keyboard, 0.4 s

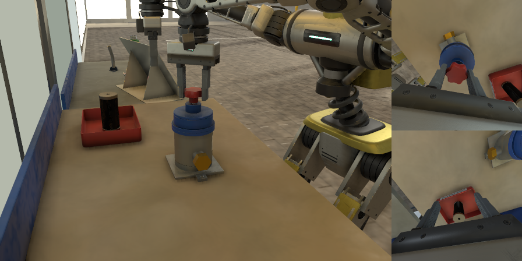R -120 187 995, 0 100 0, 11 0 -99, 79. L -4 226 774, 0 100 0, -94 0 34, 46. Base. Camera 417, 0 38 92, 100 -1 0

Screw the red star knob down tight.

L> e48 x8
